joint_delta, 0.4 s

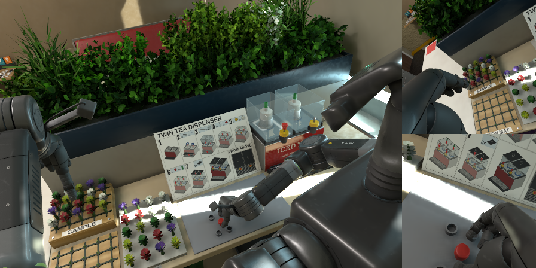R joints 62 6 -99 97 18 -88 126, 422 89 839, 14 27 -95, 93 -38 3, 23, tips 15 21 125, 15 73 125, 7 43 74, -10 40 66, -21 39 60. L joints 10 114 21 94 111 -80 12, 378 464 1313, 0 0 -100, -100 0 0, 96, tips 15 12 123, 21 -106 124, 4 -106 125, -13 -107 122, -28 -104 102. Torso joints 346. Base. Camera -143 393 1670, 74 -36 -56, -51 -85 -13

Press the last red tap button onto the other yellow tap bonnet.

R501498489493499508509497t500504500i500498500m500500499r500500500l500500500 L500502501498501499499500 T499 B500500500
